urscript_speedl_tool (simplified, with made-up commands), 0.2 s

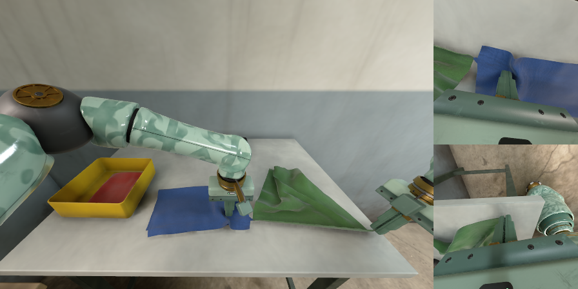R 415 373 203, -26 97 0, 17 5 -98, 2. L 36 389 260, 0 100 0, -100 0 -1, 0. Base. Head 0 32. Camera 1243, 0 52 85, 100 0 0

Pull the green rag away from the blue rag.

right: speedl(in_tool([0.006, 0.002, 0.000, 0.00, 0.00, 0.00]), a=5)
right: rq_move(246)
left: speedl(in_tool([0.000, 0.000, 0.000, 0.00, 0.00, 0.00]), a=5)
left: rq_move(254)
set_base([0.000, 0.000, 0.00])
set_head([0.00, 0.00])
